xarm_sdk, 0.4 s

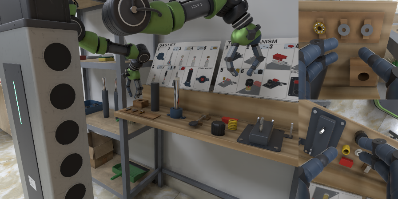R 372 -400 264, 0 0 -100, -50 86 0, 30, tips 0 -24 145, 12 23 147, -12 23 147. L 424 161 100, -1 -1 -100, 6 100 -1, 28, tips 0 23 146, 12 -23 146, -12 -22 147. Base. Camera -339 -568 337, 75 61 -24, 63 -78 -1
right.set_servo_cartesian([371.8, -399.9, 264.0, 179.9, -0.2, -149.9])
right.set_gripper_position(199)
right.move_thumb(0.0, -24.1, 145.2)
right.move_index(11.5, 22.6, 146.7)
right.move_middle(-11.5, 22.5, 146.7)
left.set_servo_cartesian([423.6, 160.6, 100.0, -179.4, -0.3, 176.6])
left.set_gripper_position(191)
left.move_thumb(0.0, 23.2, 145.7)
left.move_index(11.5, -22.5, 146.1)
left.move_middle(-11.5, -21.9, 146.9)
base.move(0.0, 0.0, 0.0)

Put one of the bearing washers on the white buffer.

right.set_servo_cartesian([371.8, -399.8, 264.1, 180.0, -0.2, -149.9])
right.set_gripper_position(203)
right.move_thumb(0.0, -24.3, 145.2)
right.move_index(11.5, 22.9, 146.8)
right.move_middle(-11.5, 22.9, 146.8)
left.set_servo_cartesian([411.6, 202.5, 47.2, -180.0, -0.1, 181.2])
left.set_gripper_position(186)
left.move_thumb(0.0, 22.5, 145.8)
left.move_index(11.5, -22.4, 146.2)
left.move_middle(-11.5, -21.8, 146.9)
base.move(0.1, 0.0, 0.0)
